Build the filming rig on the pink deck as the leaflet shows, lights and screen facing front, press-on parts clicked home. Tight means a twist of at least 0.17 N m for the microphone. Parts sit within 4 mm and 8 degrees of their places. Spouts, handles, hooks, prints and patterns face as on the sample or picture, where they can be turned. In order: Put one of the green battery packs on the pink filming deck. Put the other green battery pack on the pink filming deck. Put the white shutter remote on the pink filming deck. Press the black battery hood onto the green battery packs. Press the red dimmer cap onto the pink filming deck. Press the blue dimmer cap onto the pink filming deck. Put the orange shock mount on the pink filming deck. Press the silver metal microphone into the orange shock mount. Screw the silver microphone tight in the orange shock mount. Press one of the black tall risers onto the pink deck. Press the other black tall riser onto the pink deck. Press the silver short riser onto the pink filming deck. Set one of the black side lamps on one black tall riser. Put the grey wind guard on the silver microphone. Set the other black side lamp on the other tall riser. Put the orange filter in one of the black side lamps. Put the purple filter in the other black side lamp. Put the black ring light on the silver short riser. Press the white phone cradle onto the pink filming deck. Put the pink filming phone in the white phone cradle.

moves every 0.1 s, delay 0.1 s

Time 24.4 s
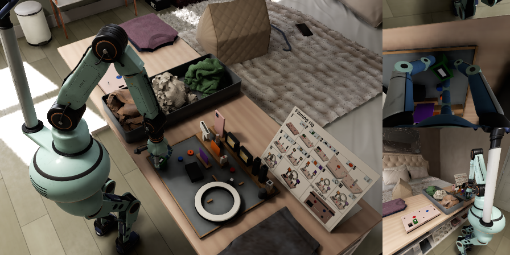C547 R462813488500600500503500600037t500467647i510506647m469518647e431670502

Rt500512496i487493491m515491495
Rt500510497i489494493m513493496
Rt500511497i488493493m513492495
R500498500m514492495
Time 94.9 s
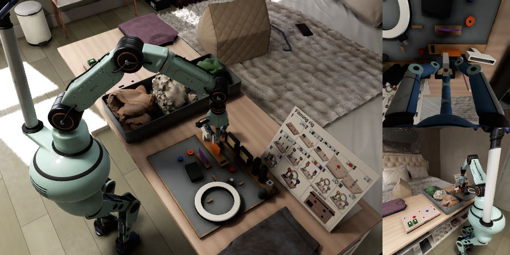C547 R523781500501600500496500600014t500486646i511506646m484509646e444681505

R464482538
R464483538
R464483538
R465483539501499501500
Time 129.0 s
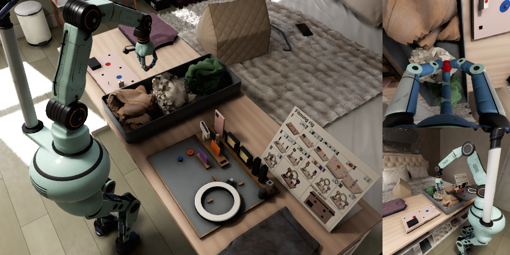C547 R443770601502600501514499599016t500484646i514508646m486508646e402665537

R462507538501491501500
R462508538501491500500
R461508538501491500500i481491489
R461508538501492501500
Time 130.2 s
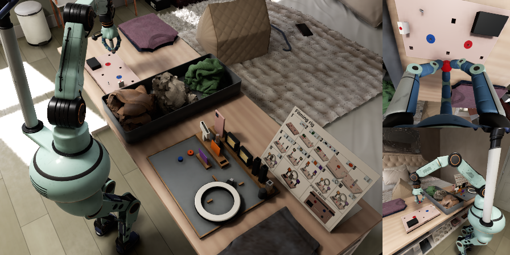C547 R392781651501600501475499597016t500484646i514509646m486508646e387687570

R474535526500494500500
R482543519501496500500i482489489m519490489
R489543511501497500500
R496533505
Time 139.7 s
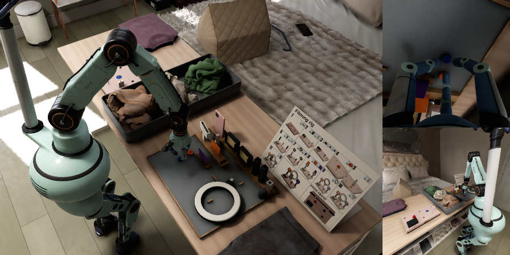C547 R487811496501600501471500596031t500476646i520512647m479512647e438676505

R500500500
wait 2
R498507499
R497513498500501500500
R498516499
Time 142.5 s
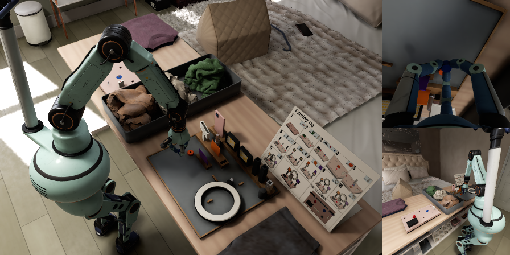C547 R485803496501600501471500596016t500484646i514508646m487508646e434673505

R490454527500497501500
R487461537500496500500
R483470544500495501500
R482478547500495501500
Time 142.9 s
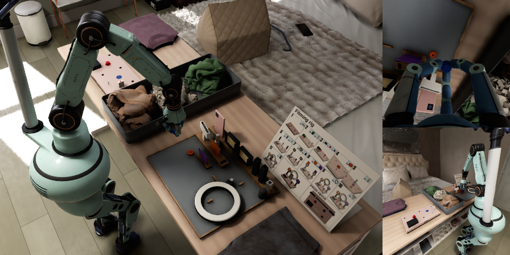C547 R480784509501600500466500594016t500484646i514508646m487508646e418663510

R481483550501495501500
R481486551501494500500
R480487551501494500500
R480488552501494501500
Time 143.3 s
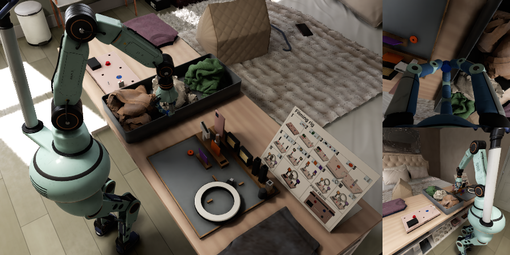C547 R472776531501600500458501591016t500484646i514508646m487508646e407659515

R479490551500494501500
R478491551501495501500
R475493551501495500500
R473495550501494500500m518488489
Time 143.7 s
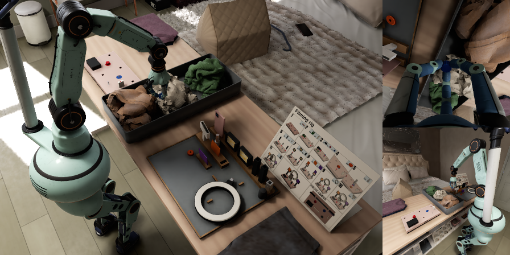C547 R463772553501600500451500587016t500484646i514508646m487508646e401658518

R473498550501494501500
R472500549501494501500
R470503548501494501500
R468505546501494501500
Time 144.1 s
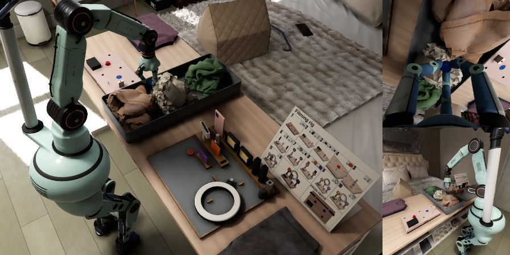C547 R449771577501600500443500582016t500483646i514508646m486508646e399659525

R467507546501494501500
R466509545501494500500
R466512543501494500500
R464514541501495501500
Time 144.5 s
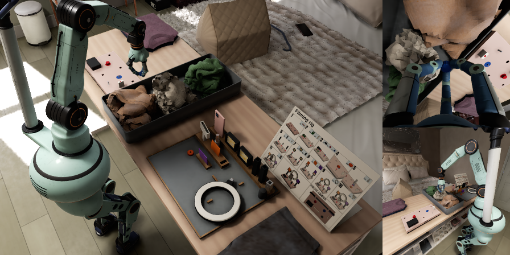C547 R436774594501600500436500577016t500483646i514508646m486508646e399661531

R463515541501495501500
R463515540501494501500
R463516540501494501500
R463517539501494500500
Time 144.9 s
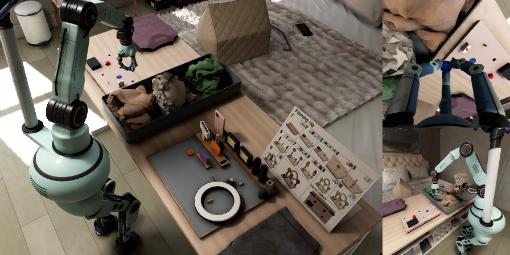C547 R420780612500600501430500572016t500483646i514508646m486508646e397666543

R463519538501495500500
R464522538501495501500
R470529533501495501500
R478539524
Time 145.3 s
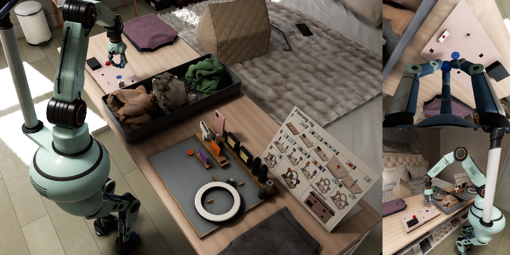C547 R404789628500600501425499566016t500483646i514508646m486508646e393675556

R486541515501498500500
R493533508
R498521502
R500510500
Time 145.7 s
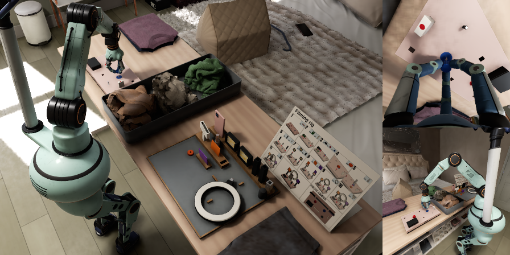C547 R399804634500600502423499564016t500483646i514508646m486508646e392685567

R501502499500500500500
hold
hold
R500500500
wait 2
R500501500
R500503500498500501500
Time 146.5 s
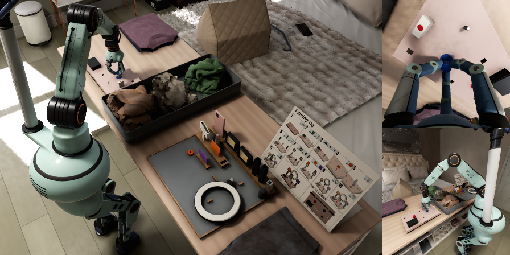C547 R399805634500600502423499564016t500483646i514508646m486508646e392686568

R500505500497500502500
R500506501498500501500
R500506501499500500500t500516491i482489489m519489488
R499506500
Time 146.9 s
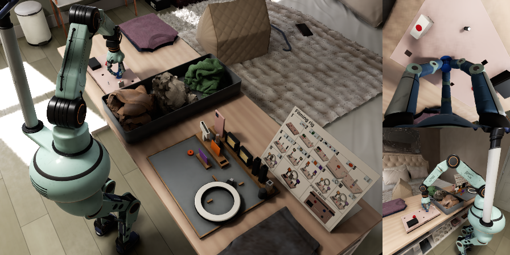C547 R399808634499600499423500564016t500483646i514508646m486508646e392688570

R500506500
R500506500
R500506499
R500505500
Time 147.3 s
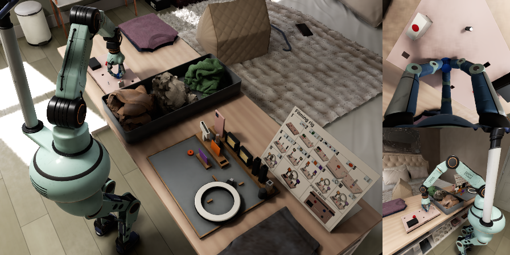C547 R399810634499600498423500564016t500484646i514508646m486508646e392690571

R500505500
hold
R500500500
hold
hold
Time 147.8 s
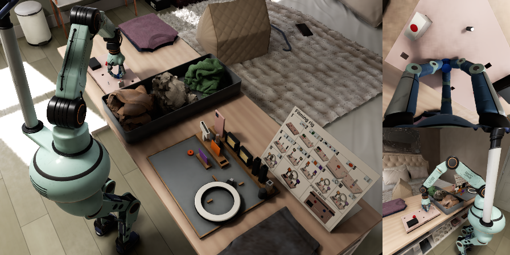C547 R399811634499600499423500564016t500484646i514508646m487508646e392690572

hold
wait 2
R500505499t500519489i476487484m523486484
R500511499t500530480i465480469m535479469
R499515499t500535474i460477460m540476460
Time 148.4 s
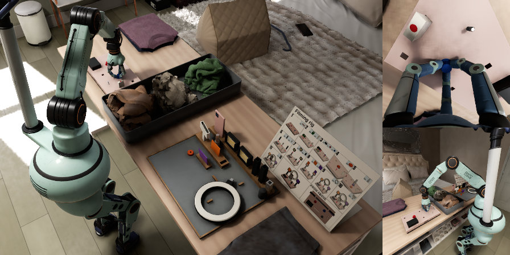C547 R399812634499600499423500564016t500484645i514508646m487508646e392690572

R499518499i460477460m540476460
R499518499t500534475
R499517499
R499509499
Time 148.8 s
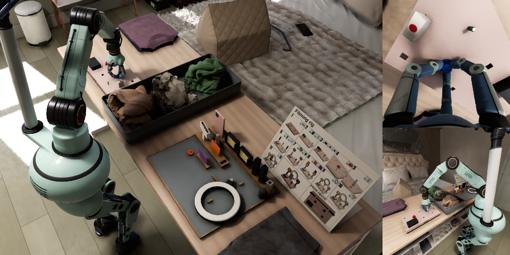C547 R399812634499600500423500564015t500485644i514508645m488508645e392691572

R500501499
R500499499
hold
hold
hold
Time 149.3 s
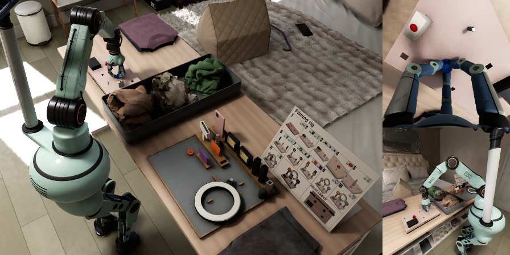C547 R399812634499600499423500564015t500485645i514508645m487508645e392690572

hold
Rt500522487i472484479m528483479
Rt500504499i494497498m506497498
Rt500498500i501501500m499501500
Rt500497500i503502500m497502500
Rt500492500i507504500m492504500
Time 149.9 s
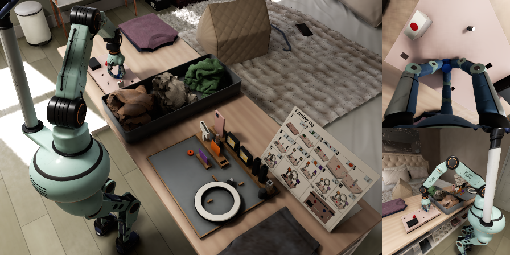C547 R399811634499600499423500564019t500483646i516509646m486510646e392690572

Rt500490500i508505500m490505500
Rt500492501m489505501
Ri503502500m490504501
R500496500
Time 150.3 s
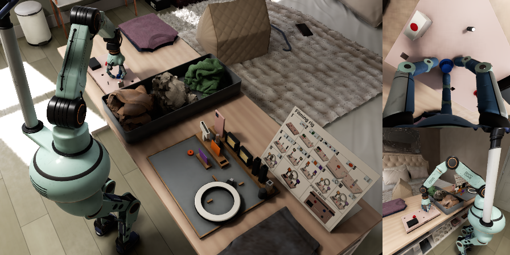C547 R399811634499600498423500564038t500473646i523514646m477514646e392690572

R500487500
R501474499m500500501
R504461496500501500500m503499500
R509453490m504498500
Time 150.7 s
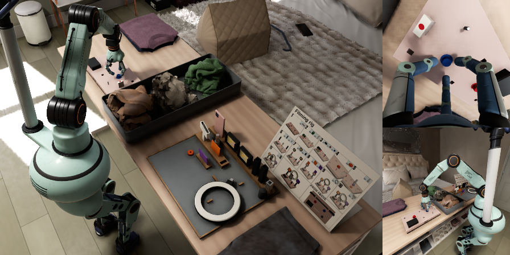C547 R399801633499600499423500564041t500472646i524514646m473515647e392684567

R516453483500502500500
R523457477500504500500
R529466470499505500500
R533474465499505500500
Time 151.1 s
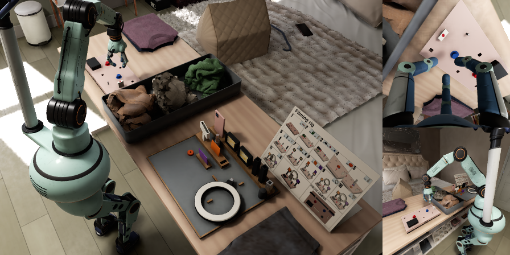C547 R407784626499600499426499567039t500472646i524514646m476514646e393675557

R536481463500505500500
R537485461500505500500
R538487461499506499500
R538487461499506499500
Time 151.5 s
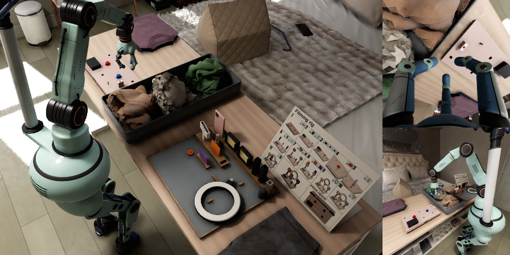C547 R423776609498600500432499573039t500472646i524514646m476514646e397667543

R537488461500505499500
R536490460500505500500
R536492458499506500500
R536494458499506499500
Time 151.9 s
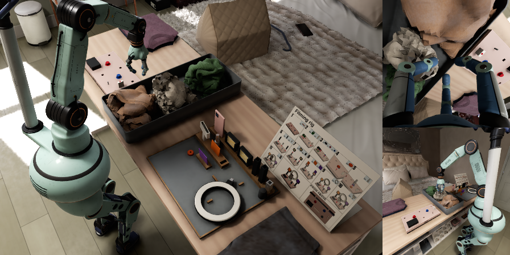C547 R441771589498600500439499579039t500472646i524514646m476514646e399661530

R535497458499506499500
R535499457499506499500
R534501456500506499500
R533503456500506499500
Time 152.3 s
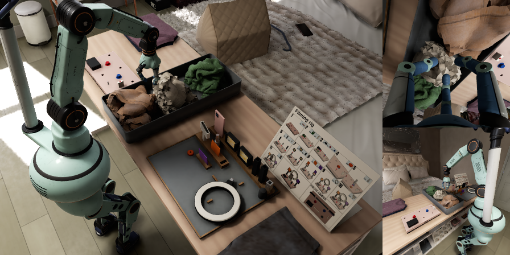C547 R454770573499600500445499584039t500472646i524514646m476514646e400660525

R532506454499506499500
R531508455499505499500
R531511454499505499500
R530513454500506500500
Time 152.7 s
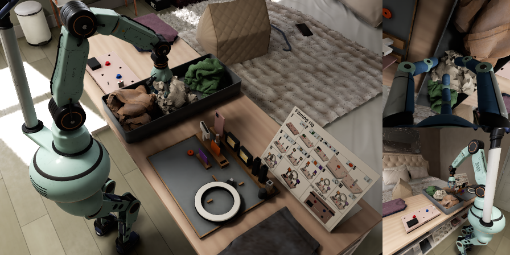C547 R468772553500600501453499588039t500472646i524514646m476514646e404659520

R528514454500506500500
R528516454499505499500
R528516454499506499500
R527517455499506499500
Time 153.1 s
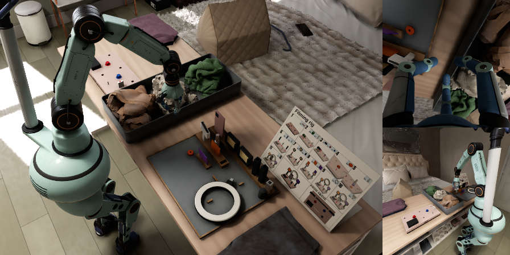C547 R480779532500600501460499592039t500472646i524514646m476514646e412662517

R527519455499505499500
R525524457500505499500
R523532462500505499500
R518540469499504499500
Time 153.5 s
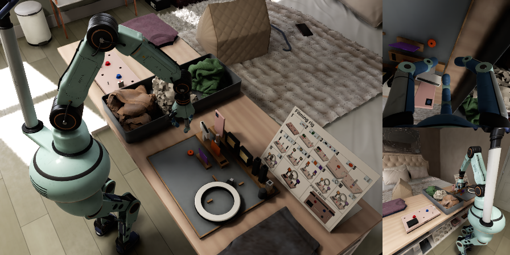C547 R491788513500600501468499595039t500472646i524514646m476514646e424667513

R514546478499503499500
R508546486
R504536493
R501523498
